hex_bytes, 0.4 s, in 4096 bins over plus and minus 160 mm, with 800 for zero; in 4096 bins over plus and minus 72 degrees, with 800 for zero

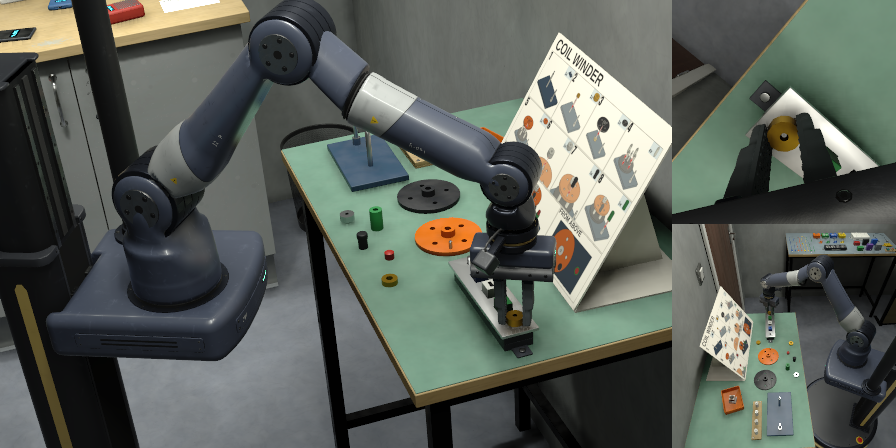R 158 918 1275, 0 100 -1, -96 0 26, 23. Base. Camera 968, -5 50 86, 99 10 0

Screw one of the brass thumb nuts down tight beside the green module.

8027F68007FC7FECEFFF9800800800
